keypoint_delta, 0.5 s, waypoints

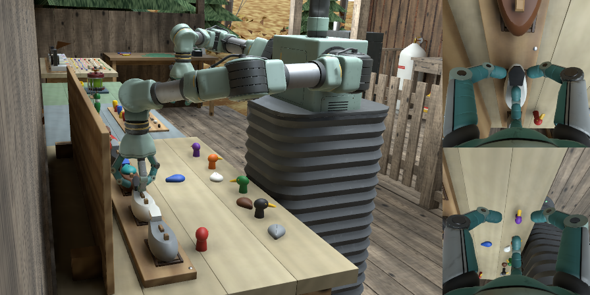R -132 323 1683, 1 100 -1, 100 -1 5, 54, tips 0 -34 135, 30 17 136, -30 18 137. L -200 442 1111, 0 100 0, 60 0 80, 38, tips 0 28 132, 23 -13 132, -22 -13 132. Base. Camera 507, 1 28 96, 100 -4 0

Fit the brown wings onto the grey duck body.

R500500500495500500504500500t500500500i500501500m500500500 L500479500503500504498500497i501499500m499500500 B500500500
